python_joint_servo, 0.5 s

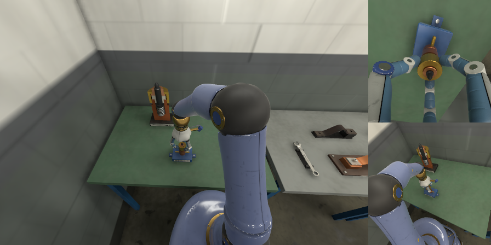R joints -24 22 3 113 -2 45 -137, 432 183 104, 0 -1 -100, -97 26 0, 36, tips 0 -26 147, 23 13 147, -22 13 147. Torso joints 550. Base. Camera 20 154 725, 68 3 -73, 4 -100 0
arm.servo_j([-0.416, 0.387, 0.053, 1.970, -0.038, 0.787, -2.392])
arm.gripper.move(0.036)
arm.move_thumb(0.000, -0.026, 0.147)
arm.move_index(0.023, 0.013, 0.147)
arm.move_middle(-0.022, 0.013, 0.147)
torso.move(0.550)
base.move(0.000, 0.000, 0.000)

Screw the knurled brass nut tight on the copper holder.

arm.servo_j([-0.577, 0.390, -0.140, 1.968, 0.071, 0.794, -1.527])
arm.gripper.move(0.019)
arm.move_thumb(0.000, -0.009, 0.140)
arm.move_index(0.003, 0.001, 0.136)
arm.move_middle(-0.002, 0.001, 0.137)
